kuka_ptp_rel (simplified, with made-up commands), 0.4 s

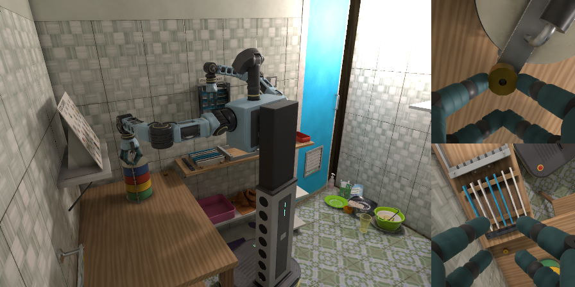R joints 118 19 -85 91 -63 103 112, 404 -20 450, 0 0 -100, -80 60 1, 22, tips 19 -19 131, 19 19 131, -19 19 131, -19 -19 131. L joints 37 92 -36 93 92 -91 89, 399 533 256, 0 0 -100, -4 -100 0, 19, tips 19 17 129, 19 -18 130, -19 -5 125, -19 5 125. Torso joints 754. Base. Camera -806 987 817, 71 -60 -37, -66 -75 -5

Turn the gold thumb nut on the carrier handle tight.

R: PTP_REL {A1 0.00, A2 0.06, A3 0.01, A4 0.07, A5 0.01, A6 -0.01, A7 0.01}
L: PTP_REL {A1 1.10, A2 -4.30, A3 2.20, A4 -5.51, A5 -3.39, A6 -2.91, A7 -54.65}
L: GRIP(4.4)
L: SET_thumb({thumb_x 0.1, thumb_y 2.0, thumb_z 2.8})
L: SET_index({index_x 0.0, index_y -3.0, index_z 4.5})
L: SET_middle({middle_x 0.0, middle_y -2.7, middle_z 4.4})
L: SET_ring({ring_x 0.0, ring_y 2.6, ring_z 4.4})
